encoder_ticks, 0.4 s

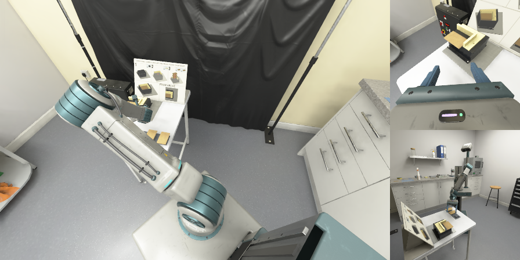R joints -23 53 -40 111 -29 -37 -130, 703 -87 110, 79 -8 -60, -10 -99 0, 76. Torso joints 454. Base. Camera -19 99 760, 47 -42 -77, -67 -74 0
1788,2655,1591,3315,1723,1626,571,76,454,0,0,2048

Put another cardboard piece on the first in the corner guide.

1618,2701,1516,3409,2002,1715,579,76,454,0,0,2048
